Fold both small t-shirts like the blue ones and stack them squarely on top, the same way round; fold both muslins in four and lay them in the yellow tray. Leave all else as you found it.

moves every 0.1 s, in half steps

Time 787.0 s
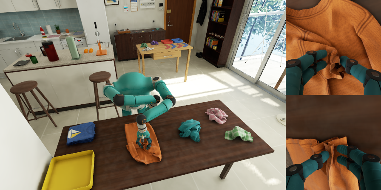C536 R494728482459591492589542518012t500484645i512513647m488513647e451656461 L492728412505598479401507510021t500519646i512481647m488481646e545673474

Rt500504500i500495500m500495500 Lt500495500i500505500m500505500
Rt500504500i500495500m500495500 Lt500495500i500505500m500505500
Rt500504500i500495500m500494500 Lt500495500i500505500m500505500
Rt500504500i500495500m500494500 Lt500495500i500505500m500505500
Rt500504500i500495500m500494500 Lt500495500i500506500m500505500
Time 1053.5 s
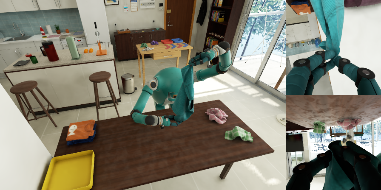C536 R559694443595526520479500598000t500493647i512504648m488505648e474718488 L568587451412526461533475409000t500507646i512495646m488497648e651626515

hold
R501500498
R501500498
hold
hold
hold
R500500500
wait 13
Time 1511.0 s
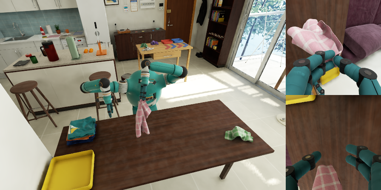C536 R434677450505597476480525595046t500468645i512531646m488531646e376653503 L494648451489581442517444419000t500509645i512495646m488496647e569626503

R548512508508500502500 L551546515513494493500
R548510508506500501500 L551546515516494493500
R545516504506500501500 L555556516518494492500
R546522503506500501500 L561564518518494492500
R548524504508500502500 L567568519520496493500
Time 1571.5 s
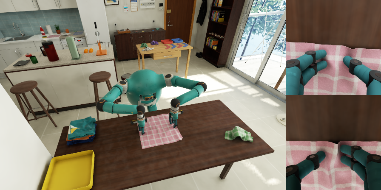C536 R488732453500600500476500597026t500477645i512520646m488520646e414672466 L554732469500600500524500403029t500527646i512480646m488481646e616667511

Rt500504500i500496500m500496500 Lt500494499i500505500m500505500
Rt500504501i500496501m500496501 Lt500494499m500505500
Rt500504501i500496501m500496501 Lt500494499i500505500m500505500
Rt500504500i500496500m500496500 Lt500495500i500505500m500505500
Rt500505500i500495500m500495500 L502506501503500499500t500495500m500505500
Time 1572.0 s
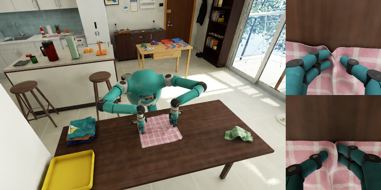C536 R488732453500600500476500597016t500482645i512515647m488515647e414672466 L554732470500600500524501403017t500521645i512486646m488488646e616667511

Rt500505500i500495500m500495500 Lt500495500i500504500m500505500
Ri500495500m500495500 Lt500495500i500505500m500505500
Rt500504500i500495500m500495500 Lt500495500m500505500
Rt500499500i500495500m500495500 Lt500495500i500505500m500505500
Ri500495500m500495500 Lt500495500i500505500m500505500
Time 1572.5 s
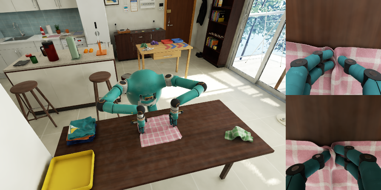C536 R488732453500600500476500597005t500487645i512509647m488509647e414672466 L554732469500600501524501403006t500516646i512492647m488494647e616667511

Ri500495500m500495500 Lt500494500i500505500m500505500
Ri500495500m500495500 Lt500494500i500505500
Ri500495500m500495500 Lt500493500i500506500
Ri500496500m500495500 Lt500496499i500503499m500503499
Rt500502499i500499499m500499499 Lt500491496i500506497m500508497
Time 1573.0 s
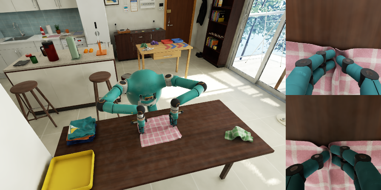C536 R488732453500600501476499597000t500485645i512502646m488502646e414672466 L554732469500600500524500403001t500514647i512496648m488496648e616667511

Rt500507498i500497498m500497498 L502510501t500486494i500509495m500511495
Rt500511497i500494497m500494497 Lt500485493i500510495m500512494
Rt500510497 Lt500486494m500512495
Ri500493497
Rm500493497
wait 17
R499498502 L503496499
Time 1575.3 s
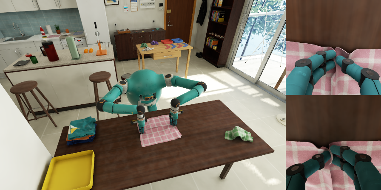C536 R488732453500600501476499597000t500487645i512502646m488502646e414672466 L554732470500600501524501403000t500513646i512497647m488497648e616667511

R499484502 L503484499
R500474500 L501474498
R497470501 L501468498
R497470501e499478502 L503468499e498478504
R500468500 L501468498
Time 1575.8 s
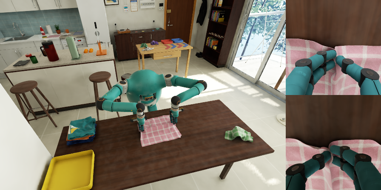C536 R487725454500600501476499597000t500487645i512502646m488502646e414669466 L554725469500600501524501403000t500513646i512497646m488496648e616664512

R499460502500502500500 L501460498500502500500
R499450502 L501452498
R499446502500504500500 L504448497498502499500
R499446502 L504446497498504499500
R499446502498504499500 L502446496
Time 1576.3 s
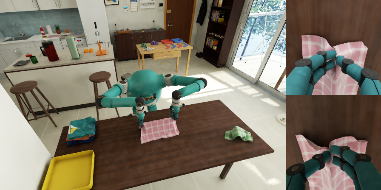C536 R487711454500600501478499598000t500487645i512502646m488502646e414663467 L555711469500600500522500402000t500513646i512497646m488496648e615658513

R497444501 L502446496498502499500
R498438499496502500500e502464508 L502438496496502500500
R500430496494500499500 L503430495494502499500
R501426494494500499500 L501424494494500499500
R501432494494500499500 L500432496494500499500
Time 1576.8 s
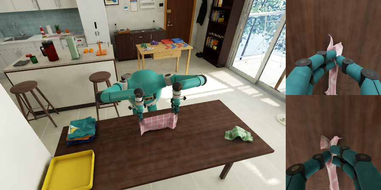C536 R487693453501600496479504598000t500487645i512502646m488502646e415654469 L555693467501600496521496402000t500513646i512498646m488496648e614651514

R500456496 L500458496
L501486498
hold
hold
hold
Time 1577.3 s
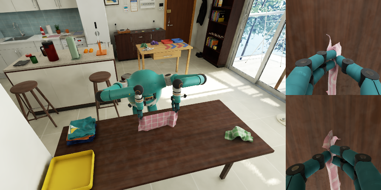C536 R487690453501600495479506598000t500487645i512502646m488502646e416652470 L555690467501600495520495402000t500513646i512498646m488496648e613649514

hold
R500500500
hold
hold
hold
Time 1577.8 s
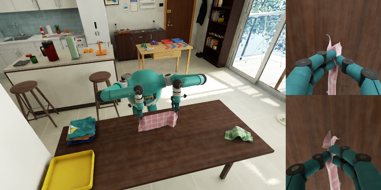C536 R487690453501600495479506598000t500487645i512502646m488502646e416652470 L555690467501600495520495402000t500513646i512498646m488496648e613649514

hold
hold
hold
hold
hold
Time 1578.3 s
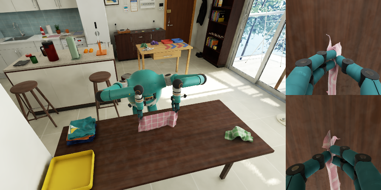C536 R487690453501600495479506598000t500487645i512502646m488502646e416652470 L555690467501600495520495402000t500513646i512498646m488496648e613649514

hold
hold
hold
hold
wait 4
R506502464496500500500 L508502465496500498500e492496493
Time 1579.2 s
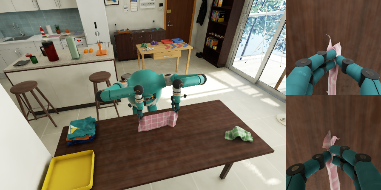C536 R487690452501600494479506598000t500487645i512502646m488502646e416652470 L555690466501600494520494402000t500513646i512498646m488496648e613649514

R513502432492500498500 L514502433492500498500
R516504417489500499500 L519504417490500497500
R514504416488500498500 L519504417488500498500
R514502416488500498500e527502492 L518504418488500498500
R514506425489500499500e526500494 L515506426488500498500
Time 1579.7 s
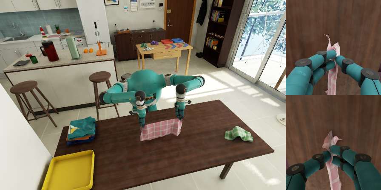C536 R492690430503599485480515597000t500487645i512502646m488502646e423654467 L560691444503599485520485403000t500513646i512498646m488496648e607651508

R507518467491500500500 L507518467
R497532514496500500500 L498532512
R490536538 L495538538
R490538543 L492540544
R488546551503500499500 L490546552503500499500
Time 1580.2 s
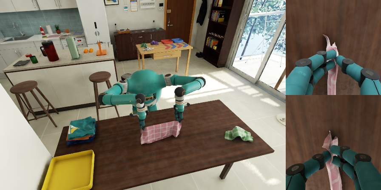C536 R491699435504598483480518596000t500487645i512502646m488502646e420657467 L559700449504598483520482404000t500513646i512498646m488496648e610654509

R487554561504500500500 L487554561504500500500
R486556567504500500500 L486556567504500500500e527514522
R485556569506500501500 L487556568505500503500e524510522
R485558569506500501500 L486558570506500501500
R485558569506500501500e476514507 L486558570506498501500
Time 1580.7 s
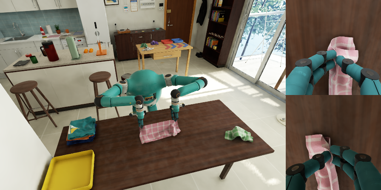C536 R487715453503599487479514597000t500487645i512502646m488502646e412663468 L555715467503599487520486403000t500513646i512498646m488496648e616658514

R487556568506500501500 L486556567506500501500
R487554568 L488556567506500501500
R488546559504500500500 L489546558
R488536551 L490536552
R491530545 L490530547
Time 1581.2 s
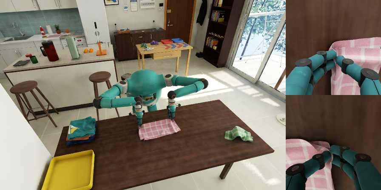C536 R484727469502599490479511597000t500487645i512502646m488502646e408667469 L552727483503599490521489403000t500513646i512498646m488496648e620662517

R491526541500500500500 L493528542
R494518527 L495518525
hold
L499500502
hold
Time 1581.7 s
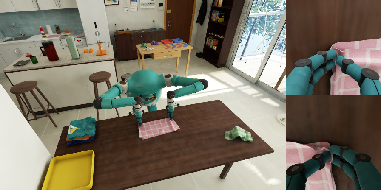C536 R483730474502599490480511597000t500487645i512502646m488502646e408669469 L551730488503599490521489403000t500513646i512498646m488496648e620664517

hold
R499498502 L499500502
R499498506t500507497i500497498m500496498 L500500504t500489495i500505497m500508495
R499500506t500500499i500507500m500506500 L499498506t500498498i500494500m500497498
R499500506t500493501i500516501m500516501 L499498506t500506499i500485500m500486498
R499500506t500491501i500517501m500517501 L499500506t500509499i500483500m500484499
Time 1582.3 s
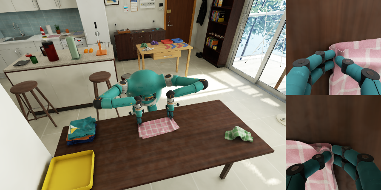C536 R483730475502599490479511597003t500487644i512507646m488507646e408668469 L550730489503599490521490403002t500512645i512493646m488493646e620664517

R499496506m500514501 L499498506t500510501m500486500
R499484506m500507500 L499484506t500505500e502484505
R500472504502500501500 L500472504502500501500i500498500m500498500
R500466504 L498466504
R500466504503502499500 L497466501502502501500
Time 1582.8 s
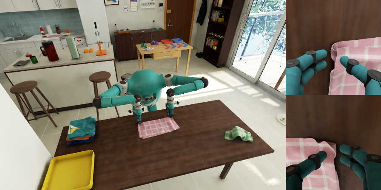C536 R482725476502600490479510597024t500479645i512520647m488520647e408666470 L550725490502600490521490403024t500521645i512480646m488480646e620660518

R503466499504512500500 L495466488504512500500
R506466494506524501500 L494468474507524499500
R508468490506528501500e512478500 L492468464507528499500
R509470489507528499500e511478501 L491468463506528501500
R508468490505530498500 L491468463506528501500
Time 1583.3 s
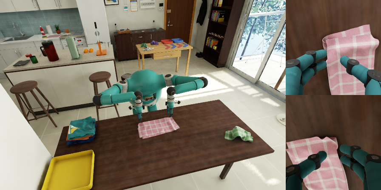C536 R484716475500600495499505600024t500479645i512520647m488520647e409661470 L548716484501600495501495400024t500521645i512480646m488480646e618658515

R508468490504530500500 L491468463504530500500
R506468489506530501500 L491470463504530500500
R508470490504526500500 L492472466504528500500
R506482494503516499500 L495482479503516499500
hold
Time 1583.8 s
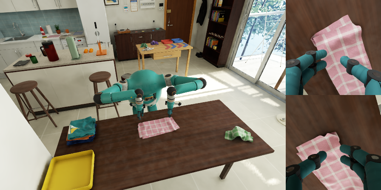C536 R485708473500600499522501597024t500479645i512520647m488520647e411657470 L546709475500600500478500403024t500521645i512480646m488480646e613657510

L500500500500500500500
R500500500 L500500500
R502500501500502500500t500496500i500504500m500504500 L499500497500502500500t500505500i500495500m500495500
R514504503500514500500t500487500i500513500m500512500 L492502486500514500500t500513500i500486500m500486500e489494491
R527506506500526500500t500484500i500517500m500516500 L482506474500526500500t500516500i500484500m500484500e481502480
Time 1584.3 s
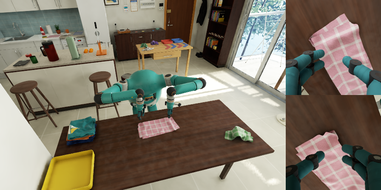C536 R487709474500600500529500596038t500472646i512527647m488527647e412657469 L545709473500600500471500404039t500529645i512473646m488473647e612657510

R532506508500532500500t500487500i500513500 L478508470500532500500m500487500e477506476
R534508509500532500500 L478508470500532500500i500493500
R534508509500532500500 L480506471500532500500
R534506509500532500500 L478506470500532500500
R534506509500532500500i500501500 L478508470500532500500
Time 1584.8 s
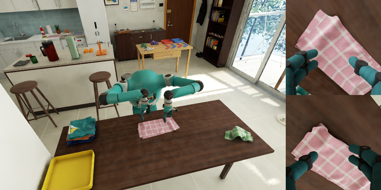C536 R496711476500600500556500583057t500462645i512536647m488537647e422657466 L539711465500600500444501417057t500538645i512463646m488463646e605659503

R534508509498532499500e535490494 L478508470499532502500
R534508509498534499500 L478508470499532502500
R534508509500534500500 L478508470498534499500
R533514507501534498500 L476514478498534499500
R532520504501534498500 L475520484500534500500
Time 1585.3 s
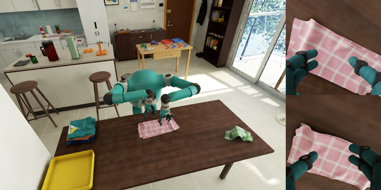C536 R505714478500600500579500561057t500462645i512537647m488537647e431655465 L533714458500600500421500439058t500538645i512463646m488463646e597661497

R532524504500534500500 L475522488500534500500
R533524507498534499500 L475524488500534500500
R531522506499534497500 L475524488500534500500
R532522504501534498500e529502498 L475522488501534498500
R532524504501534498500e530502499 L475522488501534498500
